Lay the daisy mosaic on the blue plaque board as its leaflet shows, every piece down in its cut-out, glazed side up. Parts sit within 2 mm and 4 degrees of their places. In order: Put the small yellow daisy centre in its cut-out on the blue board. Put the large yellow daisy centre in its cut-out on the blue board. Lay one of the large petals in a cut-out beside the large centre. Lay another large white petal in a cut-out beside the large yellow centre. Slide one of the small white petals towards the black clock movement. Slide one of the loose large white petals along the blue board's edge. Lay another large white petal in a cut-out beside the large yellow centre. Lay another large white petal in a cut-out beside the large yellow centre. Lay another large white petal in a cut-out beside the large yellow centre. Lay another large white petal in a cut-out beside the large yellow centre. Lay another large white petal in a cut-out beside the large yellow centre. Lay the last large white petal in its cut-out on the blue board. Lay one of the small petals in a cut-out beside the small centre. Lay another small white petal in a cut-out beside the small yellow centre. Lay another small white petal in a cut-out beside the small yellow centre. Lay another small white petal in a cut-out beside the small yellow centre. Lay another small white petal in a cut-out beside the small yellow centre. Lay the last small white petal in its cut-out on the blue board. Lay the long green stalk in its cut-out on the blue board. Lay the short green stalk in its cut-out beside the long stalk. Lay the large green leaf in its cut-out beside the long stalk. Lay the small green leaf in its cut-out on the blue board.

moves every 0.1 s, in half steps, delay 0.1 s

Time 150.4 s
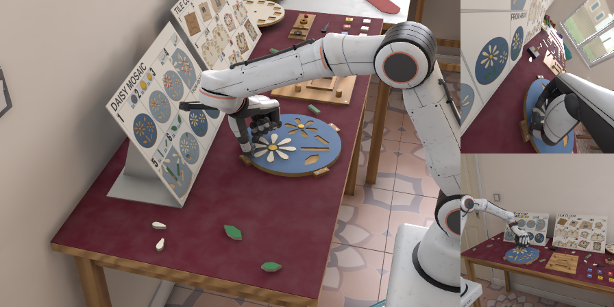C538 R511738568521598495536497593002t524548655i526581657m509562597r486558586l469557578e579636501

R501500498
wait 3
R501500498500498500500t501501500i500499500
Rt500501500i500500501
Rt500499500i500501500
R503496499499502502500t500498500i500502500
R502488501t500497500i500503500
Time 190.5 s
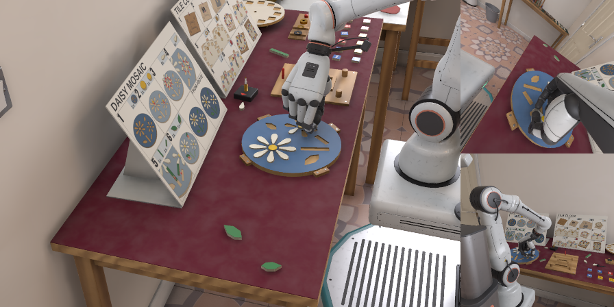C538 R550735585502600503455504411000t525549655i526579657m509562597r486558586l470557578e636626562

R499500502
hold
hold
hold
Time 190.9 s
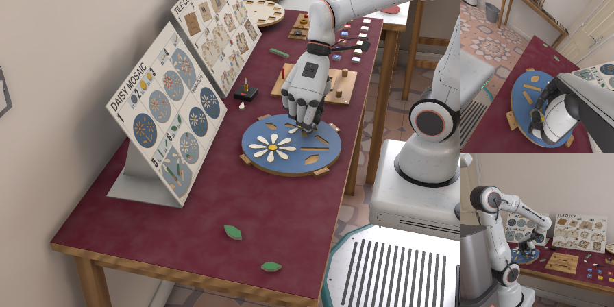C538 R550735585502600503455504411000t525549655i526579657m509562597r486558586l470557578e636626562

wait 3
R502502504492494502500
R503504507483486503500
R502506508480484501500
R501506506481484499500
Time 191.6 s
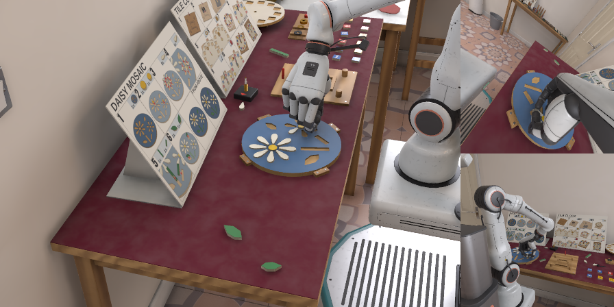C538 R550735585500600496461496408000t525549655i526579657m509562597r486558586l470557578e632626564

R501506503488490499500
R502506501
R503504499
R500504500
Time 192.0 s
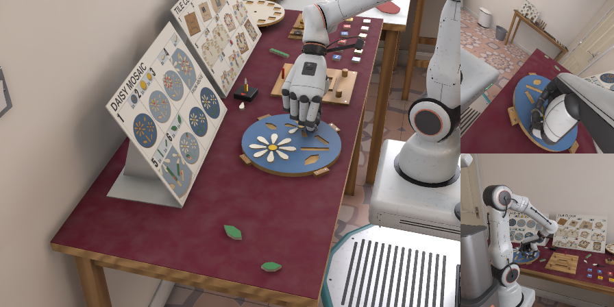C538 R550737585501599488467489406000t525549655i526579657m509562597r486558586l470557578e626625569

R500502500502500501500
R501502503504500505500
R503502502503500509500t499503499i501496498
R503504499503500509500
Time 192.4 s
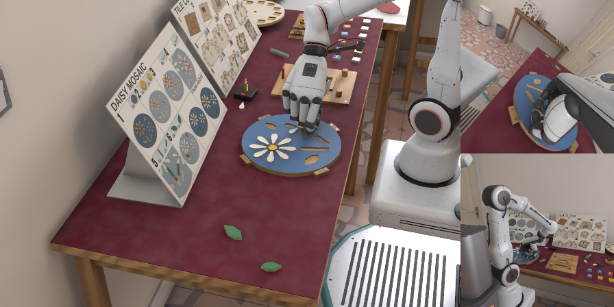C538 R550738586498599490467490406000t525549655i526579657m509562597r486558586l470557578e626625569

hold
R500500500501500503500
hold
hold
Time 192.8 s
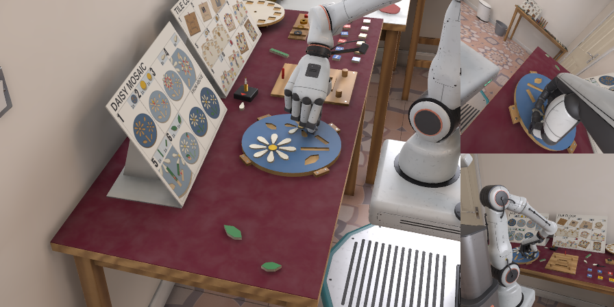C538 R550738585494599491467490406000t525549655i526579657m509562597r486558586l470557578e628625567

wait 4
R503498499500502500500
R503498499500504500500
R503498499500506500500
R503498499500506500500
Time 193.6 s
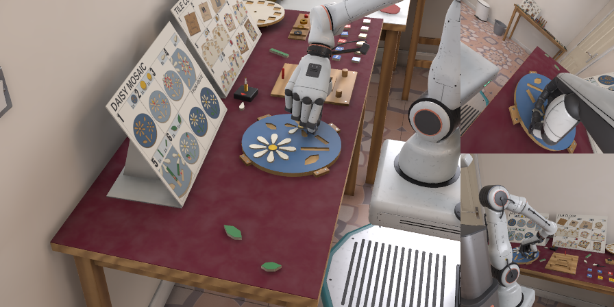C538 R551738585494599491466490407000t524549655i526579657m509562597r486558586l470557578e629625567

hold
R502500501
R502502501
hold
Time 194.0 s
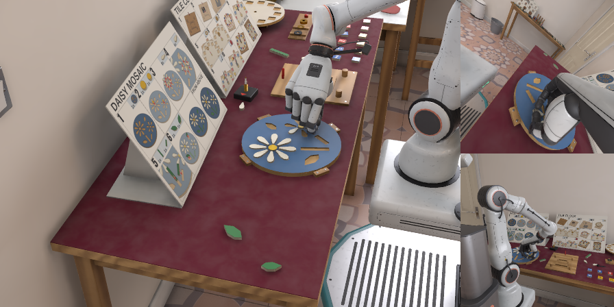C538 R551738585494599491463490408000t524549655i526579657m509562597r486558586l470557578e630625566

hold
hold
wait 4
R502500501500502500500
R502498501500504500500
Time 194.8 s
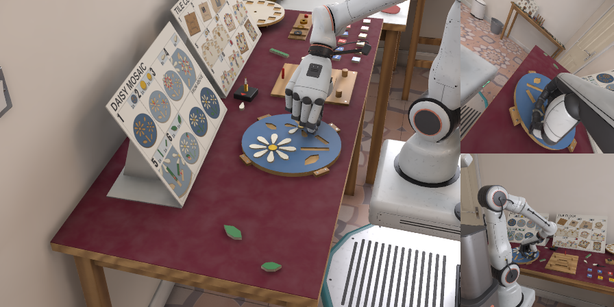C538 R551738585494599491463490408000t524549655i526579657m509562597r486558586l470557578e630625566

R502498501500506500500
R502498501500506500500
R502500501
hold
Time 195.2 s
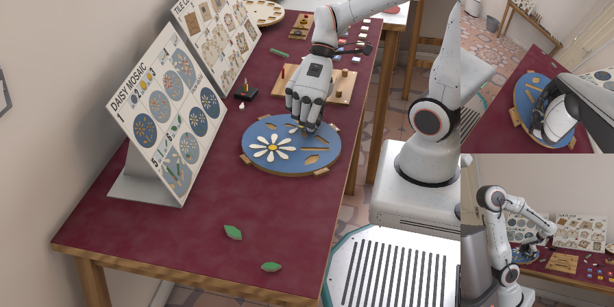C538 R551738585494599491459490409000t524549655i526579657m509562597r486558586l470557578e631626565

R502502501
Rt502503499i500497499
hold
hold
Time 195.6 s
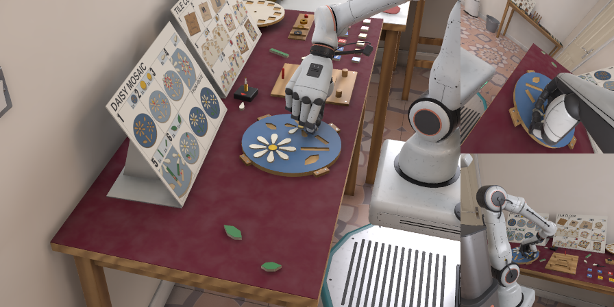C538 R551738585494599491459490409000t524550655i526579658m509562597r486558586l470557578e631626565

hold
Rt500502499i500498499
R500500500500498500500t499500500i500499500
Rt500499500i500501500
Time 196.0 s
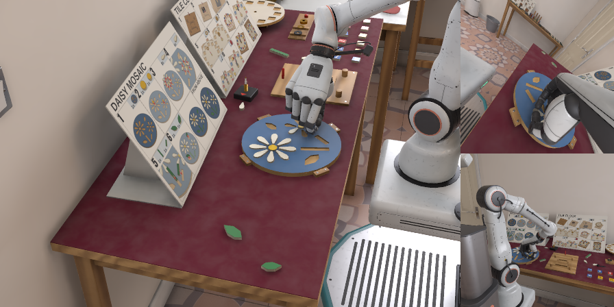C538 R551738585494599492460490409000t525550655i526579658m509562597r486558586l470557578e631626565

R502496501500502500500t500498500i500502500
R502486501t500497500i500503500
R500478500t500495500i499507500m500500502r500500502l500500501
R500472500t500491500i499511499m500500503r500500503l500500502
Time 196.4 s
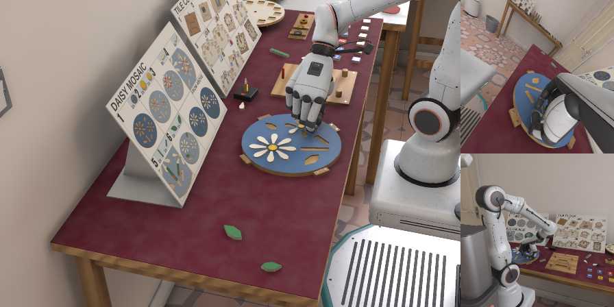C538 R551736586494599492459490409003t525547655i526582658m509562597r486558587l470557578e631626564

R501470503t500494500i499509499m500499505r500498504
R504464522500506500500t500498500m500499504r500499504l500500502
R506460548501512498500m500500505l500500502
R510468572504520498500m500501503r499500503l500500502
